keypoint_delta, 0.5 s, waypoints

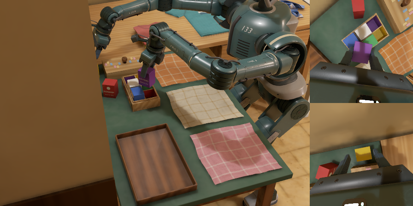R -313 951 1510, -45 88 -14, -31 -1 95, 69. L -59 905 1310, -26 95 16, 54 1 84, 45. Base. Camera 1062, -2 63 77, 100 3 0

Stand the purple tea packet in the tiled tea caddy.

R500500500 L414499569555500496513500557 B500500500
